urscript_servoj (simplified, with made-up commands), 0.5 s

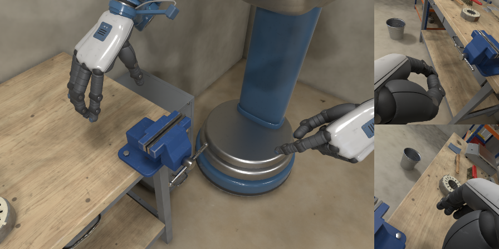R joints 54 11 -38 95 19 -101 39, 832 -39 187, 0 0 -100, 100 0 0, 136, tips 21 -15 175, 30 148 177, 6 149 178, -18 150 173, -40 147 146. L joints 4 45 14 115 80 -84 33, 589 368 129, -19 -67 -72, -98 5 21, 0, tips 47 -110 134, 41 -156 172, 8 -57 91, -14 -54 83, -31 -53 77. Torso joints 444. Camera 1165 447 680, -54 -42 -73, -62 78 1
right: servoj([0.9365, 0.1975, -0.6633, 1.6605, 0.3345, -1.7636, 0.6817])
right: rq_move(0)
right: set_thumb([0.021, -0.015, 0.175])
right: set_index([0.030, 0.148, 0.177])
right: set_middle([0.006, 0.149, 0.178])
right: set_ring([-0.018, 0.150, 0.173])
right: set_little([-0.040, 0.147, 0.146])
left: servoj([0.0624, 0.7878, 0.2412, 2.0135, 1.3945, -1.4702, 0.5678])
left: rq_move(255)
left: set_thumb([0.047, -0.110, 0.134])
left: set_index([0.041, -0.156, 0.172])
left: set_middle([0.008, -0.057, 0.091])
left: set_ring([-0.014, -0.054, 0.083])
left: set_little([-0.031, -0.053, 0.077])
set_torso([0.444])

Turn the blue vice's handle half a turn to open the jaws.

left: servoj([0.0853, 0.6075, 0.1982, 1.8218, 1.5353, -1.4219, 0.5417])
left: set_thumb([0.047, -0.111, 0.134])
left: set_middle([0.007, -0.058, 0.091])
left: set_little([-0.031, -0.054, 0.077])
